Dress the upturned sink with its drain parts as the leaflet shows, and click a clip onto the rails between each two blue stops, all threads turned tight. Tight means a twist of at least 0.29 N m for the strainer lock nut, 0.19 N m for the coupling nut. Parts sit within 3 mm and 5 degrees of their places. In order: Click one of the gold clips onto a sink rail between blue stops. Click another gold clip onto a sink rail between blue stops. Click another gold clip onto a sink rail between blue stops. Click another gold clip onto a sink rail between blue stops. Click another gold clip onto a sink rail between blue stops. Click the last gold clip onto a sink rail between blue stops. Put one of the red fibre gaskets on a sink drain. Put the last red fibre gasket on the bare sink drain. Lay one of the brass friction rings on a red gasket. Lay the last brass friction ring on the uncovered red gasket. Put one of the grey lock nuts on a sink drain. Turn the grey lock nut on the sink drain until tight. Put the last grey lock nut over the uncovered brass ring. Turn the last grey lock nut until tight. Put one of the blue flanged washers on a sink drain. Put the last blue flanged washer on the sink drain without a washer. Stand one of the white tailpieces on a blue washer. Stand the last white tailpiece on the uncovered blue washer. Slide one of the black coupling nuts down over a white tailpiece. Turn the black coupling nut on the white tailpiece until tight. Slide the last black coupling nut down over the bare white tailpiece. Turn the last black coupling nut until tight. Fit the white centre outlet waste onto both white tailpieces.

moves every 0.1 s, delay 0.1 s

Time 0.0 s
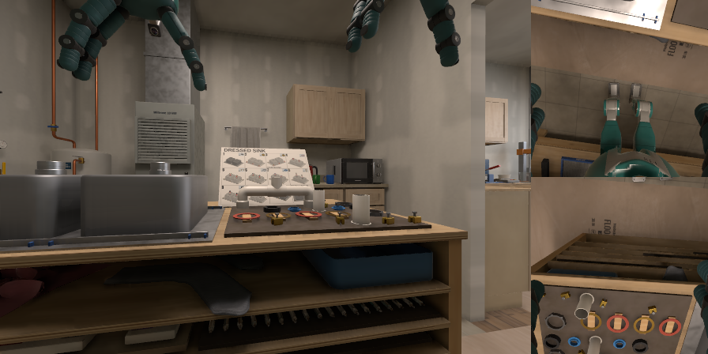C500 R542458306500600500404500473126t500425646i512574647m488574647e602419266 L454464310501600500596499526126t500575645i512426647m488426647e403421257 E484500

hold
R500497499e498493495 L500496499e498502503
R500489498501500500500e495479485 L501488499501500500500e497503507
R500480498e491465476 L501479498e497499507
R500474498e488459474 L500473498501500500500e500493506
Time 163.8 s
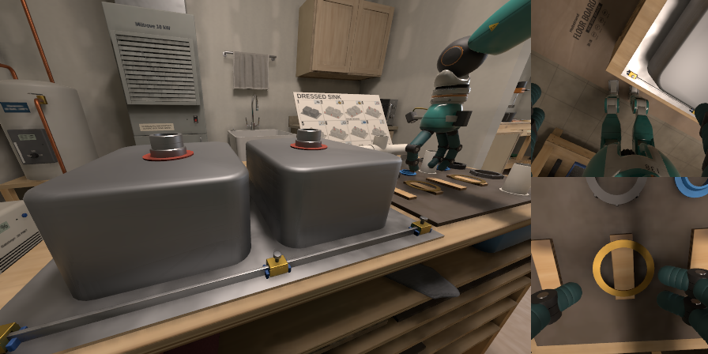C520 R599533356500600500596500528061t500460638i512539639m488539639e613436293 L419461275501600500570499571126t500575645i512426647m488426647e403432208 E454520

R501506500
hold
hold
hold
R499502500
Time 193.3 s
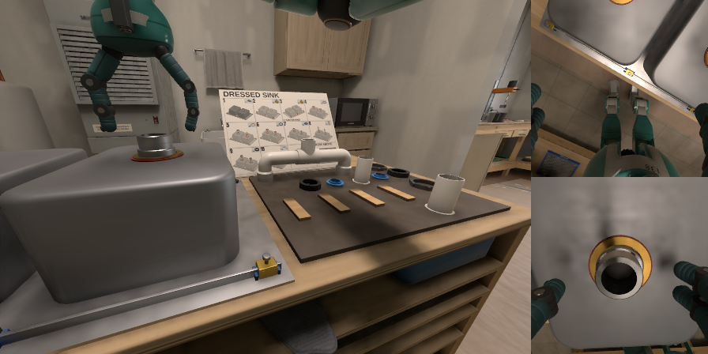C520 R454503321500600500596500528104t500438647i512559648m488560648e526457333 L419461275501600500570499571126t500575645i512426647m488426647e403432208 E454520

hold
hold
Ri500501500
R502499501t500512500i500491500m500491500
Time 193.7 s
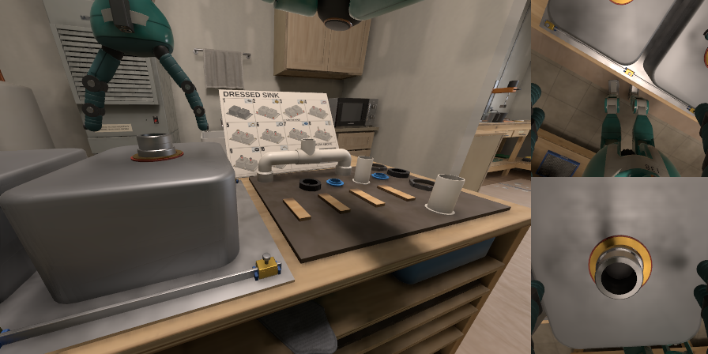C520 R454503321500600500596500528126t500425645i512573646m488574647e526457333 L419461275501600500570499571126t500575645i512426647m488426647e403432208 E454520

R507497502t500513500i500487500m500488500
R516495504t500512500i500488500m500489500
R528494507t500508500i500489500m500490500
R540496511t500506500i500488500m500489500
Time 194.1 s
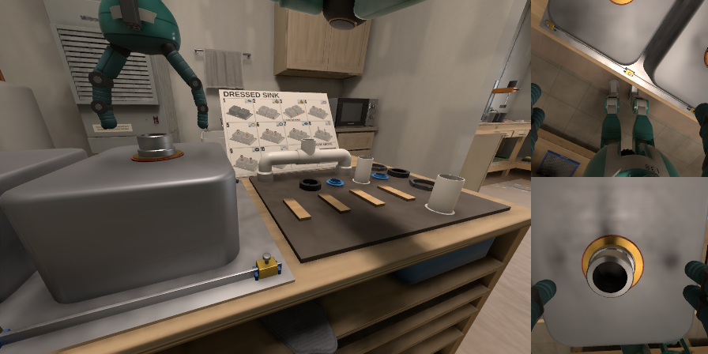C520 R457502322500600500596500528108t500437646i512562647m488563647e530457334 L419461275501600500570499571126t500575645i512426647m488426647e403432208 E454520

R551499514t500506500i500488500m500489500
R558502516500499499500t500506500i500489500m500490500
R562504516t500506500i500495500m500496500
R562506516500499500500t500507500i500496500m500496500
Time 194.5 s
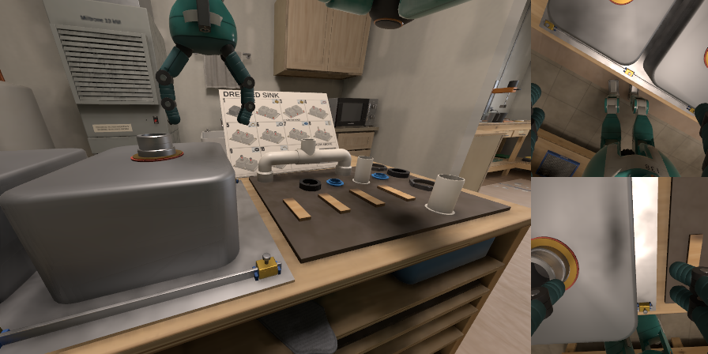C520 R478501328500600500596500528088t500444646i512549647m488551647e551456336 L419461275501600500570499571126t500575645i512426647m488426647e403432208 E454520

R562508516500499500500t500508500m500496500
R562510516500499499500t500502500
R562509516500499499500t500502500
R562509517500499499500t500502500
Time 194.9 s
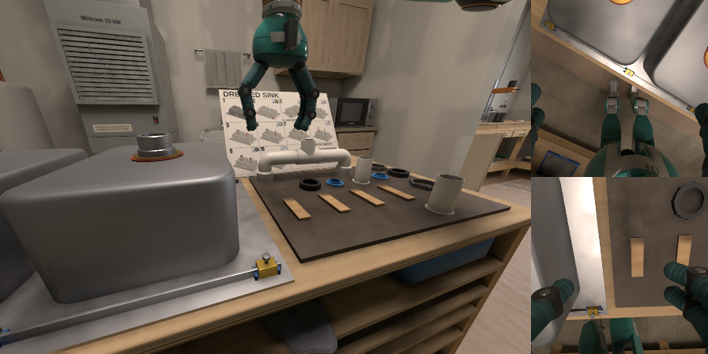C520 R506505334500600500596500530077t500452646i512545647m488547647e580452328 L419461275501600500570499571126t500575645i512426647m488426647e403432208 E454520

R561510516500498499500t500508500i500493500m500493500
R561511516t500502500i500499500m500499500
R561511517500499500500t500509499i500493499m500492499e532480460
R561512517500499500500t500498500i500503500m500503500
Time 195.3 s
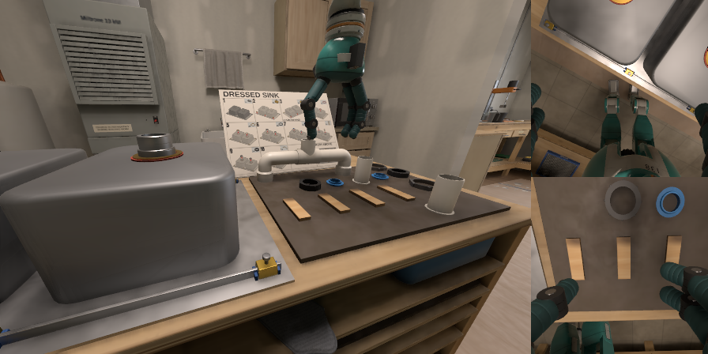C520 R534509341500600500595500532069t500456646i512542647m488542647e601442311 L419461275501600500570499571126t500575645i512426647m488426647e403432208 E454520

R560514516
R561515517501499499500t500495500
R560515517501498499500
R560516516e508497484
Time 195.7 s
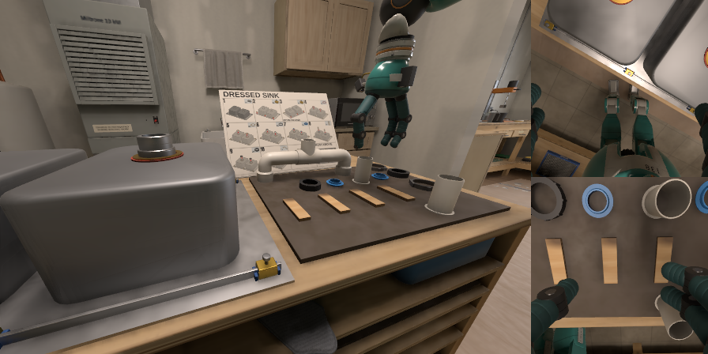C520 R561515348500600500595500533072t500455646i512544647m488544647e610435296 L419461275501600500570499571126t500575645i512426647m488426647e403432208 E454520

R560518516500499500500e507501489
R557520516e504503495
R552522515
R543522512
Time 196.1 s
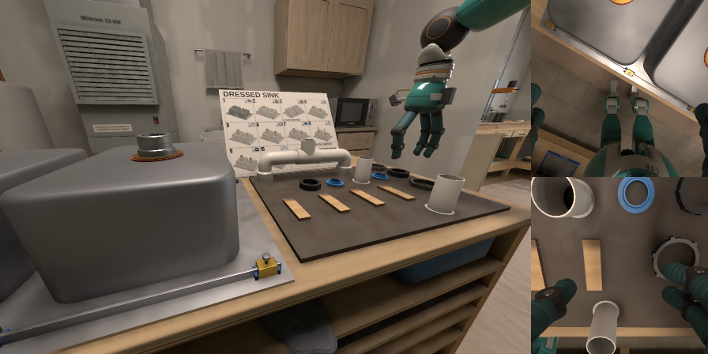C520 R587523355500600500594501534074t500454646i512544647m488545647e612435291 L419461275501600500570499571126t500575645i512426647m488426647e403432208 E454520

R532521509
R520518505
R509513502
R503508501
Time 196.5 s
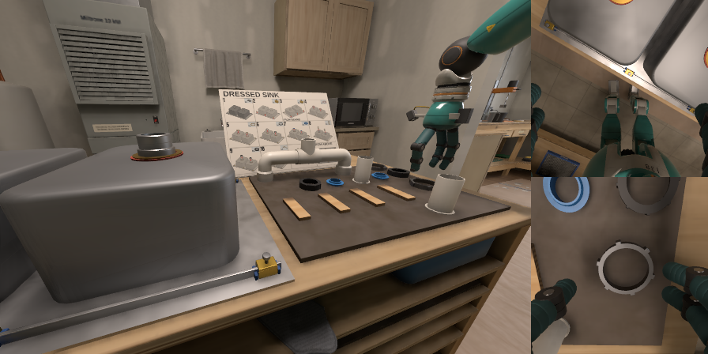C520 R602532359500600500594500534074t500454646i512544647m488545647e612437295 L419461275501600500570499571126t500575645i512426647m488426647e403432208 E454520

hold
hold
hold
hold
hold
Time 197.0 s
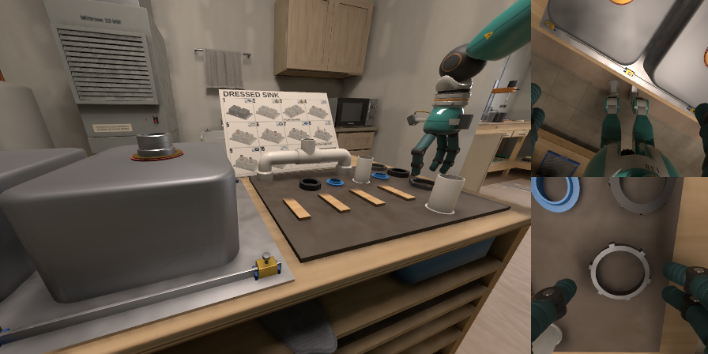C520 R603534359500600500594500534074t500454646i512544647m488545647e612437295 L419461275501600500570499571126t500575645i512426647m488426647e403432208 E454520

R499500500500499500500
hold
hold
hold
R500502500500496500500
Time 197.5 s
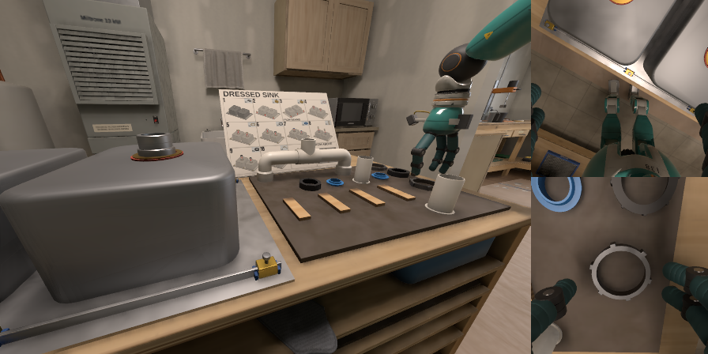C520 R603534359500600500594500535074t500454646i512544647m488545647e612437295 L419461275501600500570499571126t500575645i512426647m488426647e403432208 E454520

R500505499500491500500
R501510498500488500500
R501514498500487500500
R500515499500491500500
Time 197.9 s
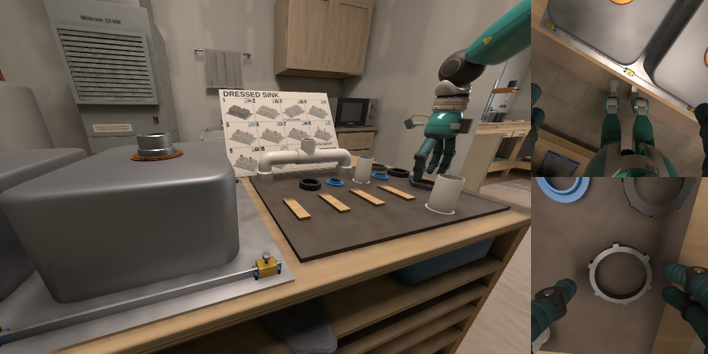C520 R603537358500600500588500548074t500454646i512544647m488545647e611438296 L419461275501600500570499571126t500575645i512426647m488426647e403432208 E454520

R500512499500496500500
R500508499
R500504500
R500502500
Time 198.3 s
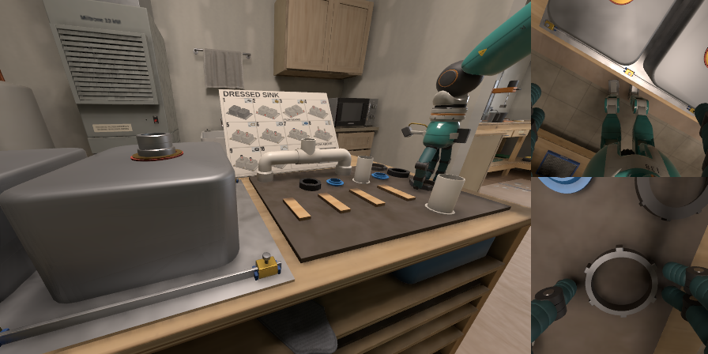C520 R603542358500600500585500553074t500454646i512544647m488545647e611439298 L419461275501600500570499571126t500575645i512426647m488426647e403432208 E454520

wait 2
Rt500504500i500496500m500496500
Rt500505500i500495500
Rt500505500m500496500
Rt500505500i500495500m500495500
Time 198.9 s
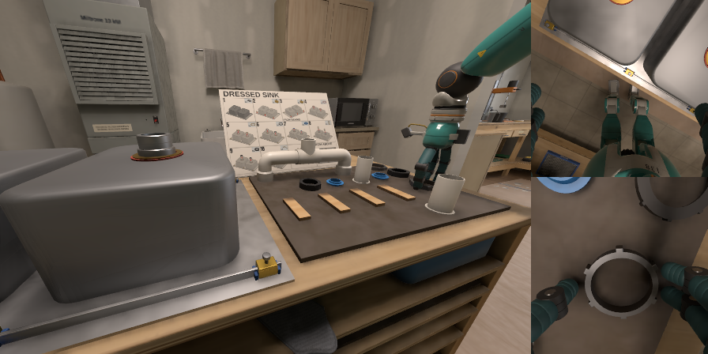C520 R603542358500600500585500553069t500456646i512542647m488543647e611439298 L419461275501600500570499571126t500575645i512426647m488426647e403432208 E454520

Rt500505500i500495500m500495500
Rt500505500i500495500m500495500
Rt500505500i500495500m500495500
Rt500499500i500500499m500495500
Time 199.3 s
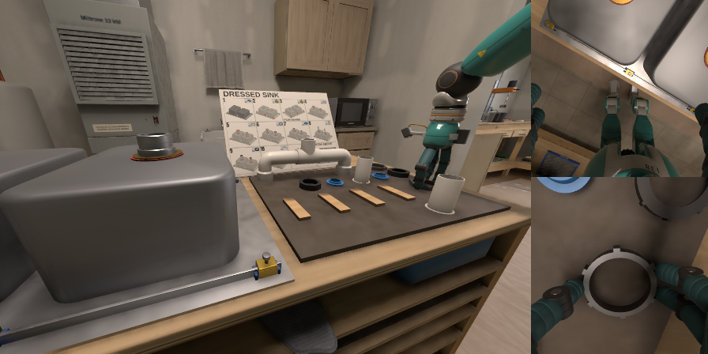C520 R603542358500600500585500553059t500462646i512537647m488539647e611439298 L419461275501600500570499571126t500575645i512426647m488426647e403432208 E454520

Rt500504499i500497499m500497499
Rt500508499i500494499m500495499
Rt500513498i500491499m500493499
hold
Rt500512498i500491499m500491499
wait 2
R500498500
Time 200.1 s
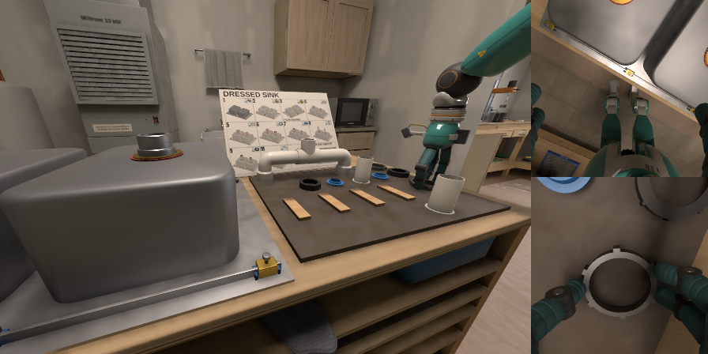C520 R603542358500600500585500553057t500463645i512536646m488537647e611439298 L419461275501600500570499571126t500575645i512426647m488426647e403432208 E454520

R500496500
R499493500500499500500
R497489500
R491482499500498500500e505497491
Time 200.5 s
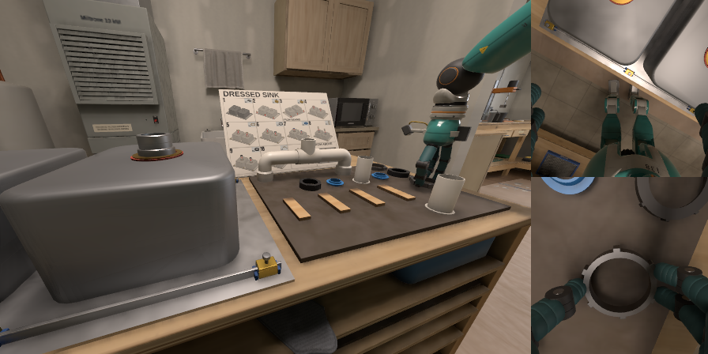C520 R603540358500600500584500554057t500463645i512536646m488537647e611439298 L419461275501600500570499571126t500575645i512426647m488426647e403432208 E454520

R484476498500497500500
R475471497500494500500
R466469496500491500500
R459466496500487500500
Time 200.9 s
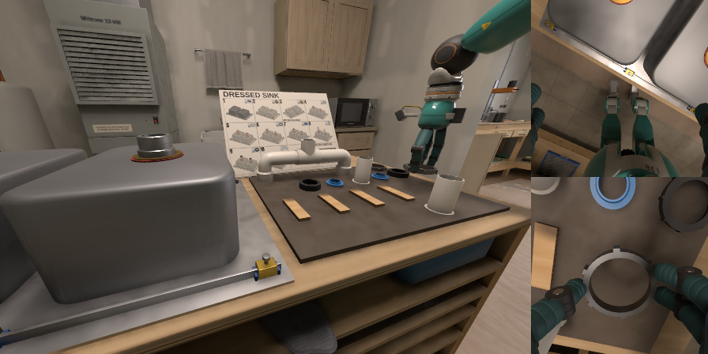C520 R594529357500600500580500560057t500463645i512536646m488537647e612437294 L419461275501600500570499571126t500575645i512426647m488426647e403432208 E454520

R454466495500483500500
R451468494500481500500
R449471494500480500500
R448475494499481500500
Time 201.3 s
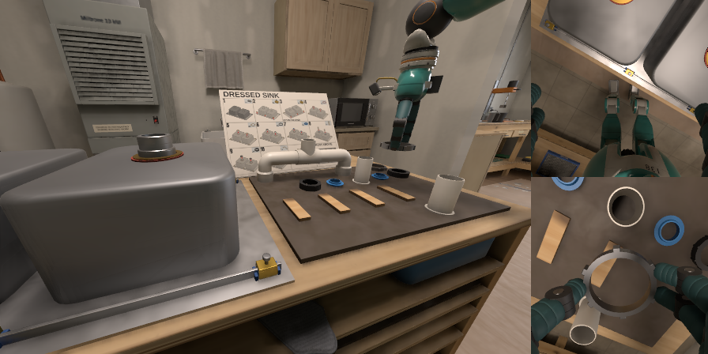C520 R573514355500600501562499578057t500463645i512536646m488537647e612436294 L419461275501600500570499571126t500575645i512426647m488426647e403432208 E454520

R449478495499482500500
R456483495500486501500
R465488496500490501500
R475493497500494500500
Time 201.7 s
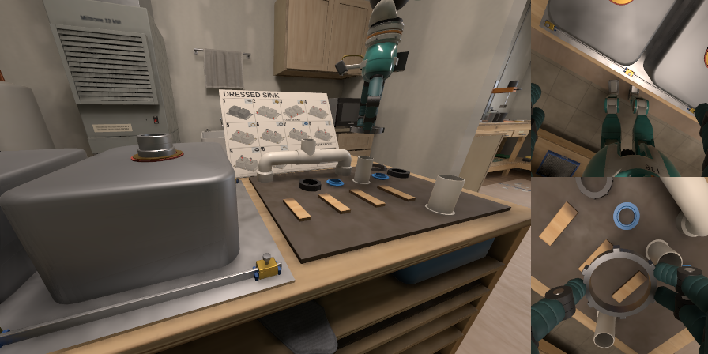C520 R553506353500600501542499591057t500463645i512536646m488537647e608438302 L419461275501600500570499571126t500575645i512426647m488426647e403432208 E454520

R484496498500497500500
R493498499
hold
hold
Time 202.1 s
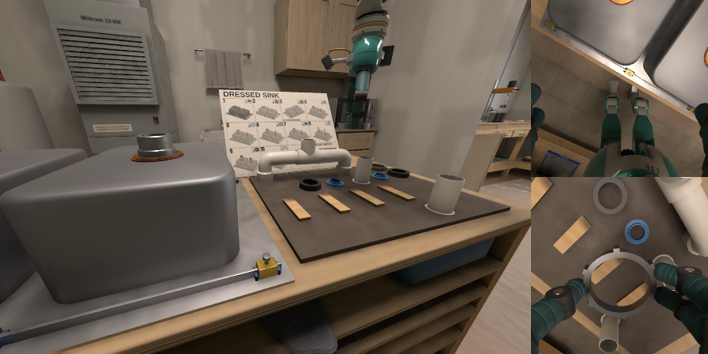C520 R547504353500600500537500593057t500463645i512536646m488537647e605440306 L419461275501600500570499571126t500575645i512426647m488426647e403432208 E454520

hold
hold
hold
R500501500
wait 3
B500500504
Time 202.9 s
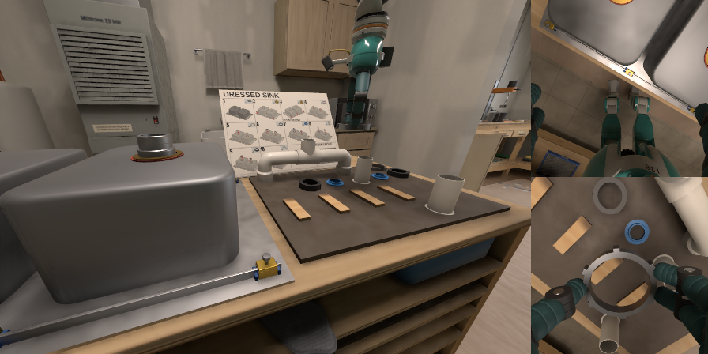C520 R547504353500600500538500593057t500463645i512536646m488537647e605440306 L419461275501600500570499571126t500575645i512426647m488426647e403432208 E454520

B500500515
B500501531
B501501546
B501500557
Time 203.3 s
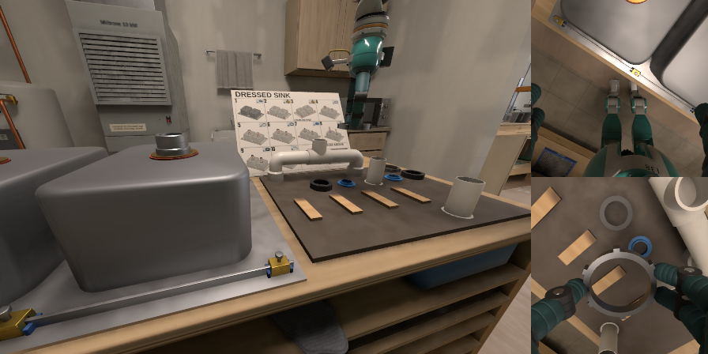C520 R547505353500600500538500593057t500463645i512536646m488537647e606440305 L419461275501600500570499571126t500575645i512426647m488426647e403432210 E454520

B500500565
B500501568
B501501567
B501500561
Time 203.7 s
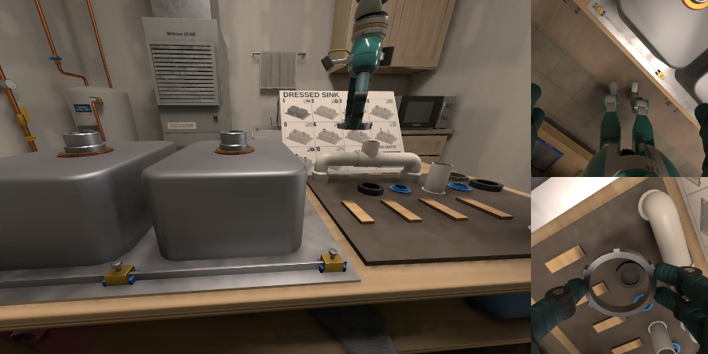C520 R547504353500600500538500593057t500463645i512536646m488537647e607440304 L419461275501600500570499571126t500575645i512426647m488426647e403432211 E454520

B500500552
B500501540
B500501525
hold
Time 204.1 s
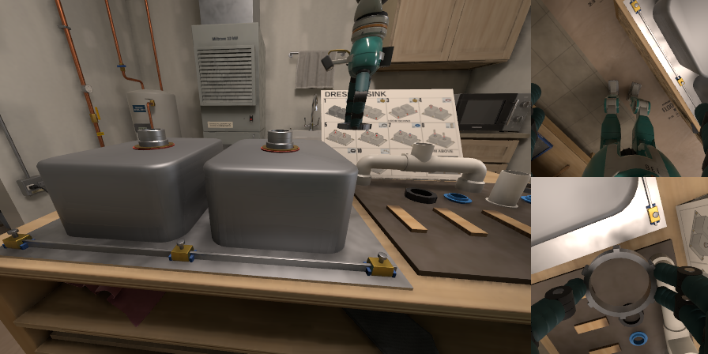C520 R547504353500600500538500593057t500463645i512536646m488537647e606440305 L419461275501600500570499571126t500575645i512426647m488426647e403432209 E454520

hold
hold
hold
hold
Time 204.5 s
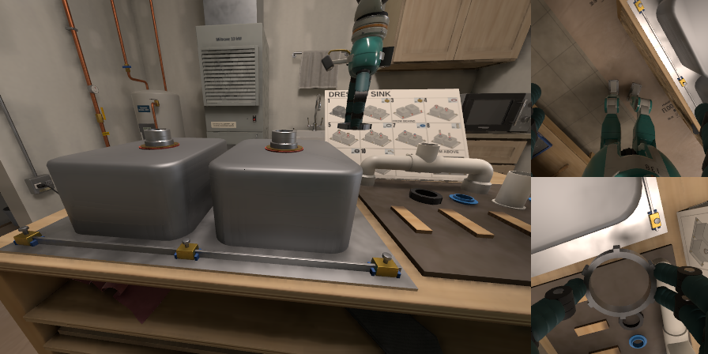C520 R547504353500600500538500593057t500463645i512536646m488537647e605440306 L419461275501600500570499571126t500575645i512426647m488426647e403432208 E454520

R499499500
R494498499500499500500
R486495498500498500500
R474491497500495500500
